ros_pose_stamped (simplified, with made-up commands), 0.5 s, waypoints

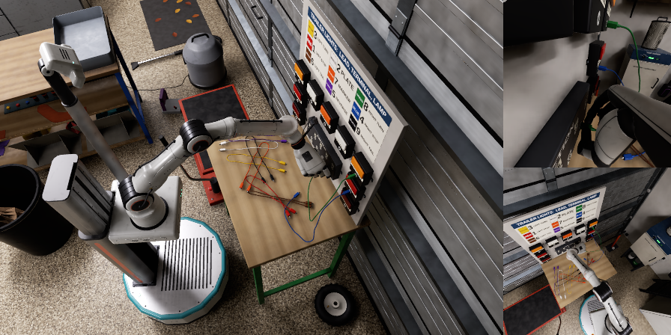R 856 159 126, 45 13 -88, 28 -96 0, 0, tips 25 51 154, 27 79 157, 9 64 89, -14 61 79, -31 60 72. Base. Camera 557 -707 1564, -2 53 -85, 100 -5 -5
pose: {position: {x: 0.8555, y: 0.1590, z: 0.1258}, orientation: {x: -0.960, y: -0.138, z: -0.239, w: 0.034}}
gripper: {position: 0.0000}
thumb: {thumb_x: 0.0247, thumb_y: 0.0509, thumb_z: 0.1540}
index: {index_x: 0.0272, index_y: 0.0791, index_z: 0.1568}
middle: {middle_x: 0.0090, middle_y: 0.0638, middle_z: 0.0890}
ring: {ring_x: -0.0142, ring_y: 0.0612, ring_z: 0.0794}
little: {little_x: -0.0314, little_y: 0.0595, little_z: 0.0721}
base: {forward: 0.0000, left: 0.0000, turn_left: 0.000}

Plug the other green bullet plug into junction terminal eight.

pose: {position: {x: 0.8528, y: 0.1594, z: 0.1252}, orientation: {x: -0.961, y: -0.140, z: -0.238, w: 0.034}}
thumb: {thumb_x: 0.0295, thumb_y: 0.0690, thumb_z: 0.1455}
index: {index_x: 0.0297, index_y: 0.0606, index_z: 0.1459}
middle: {middle_x: 0.0090, middle_y: 0.0642, middle_z: 0.0886}
ring: {ring_x: -0.0145, ring_y: 0.0614, ring_z: 0.0787}
little: {little_x: -0.0307, little_y: 0.0595, little_z: 0.0721}
base: {forward: 0.0004, left: 0.0001, turn_left: 0.000}
